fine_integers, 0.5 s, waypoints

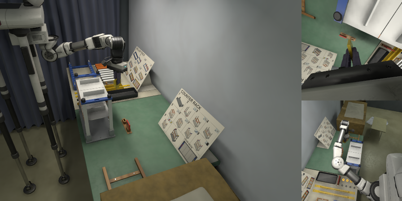R 574 -489 349, -1 0 -100, -59 81 0, 7. Base. Camera 304 -1512 908, 37 75 -55, 92 -40 6
57423,-48928,34902,9653,-29778,15,707,0,0,0

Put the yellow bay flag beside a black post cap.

49646,-53074,37808,3650,-31093,20,0,4,-22,0
